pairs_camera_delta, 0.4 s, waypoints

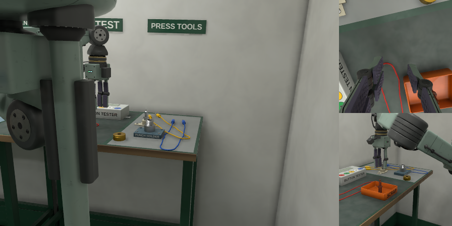R -267 -36 971, -4 97 23, -37 20 -91, 40. Camera 301, 4 -97 -23

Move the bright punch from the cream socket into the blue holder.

position x=+153 y=-8 z=+61 rotation rx=+0.4 ry=+0.1 rz=-0.3
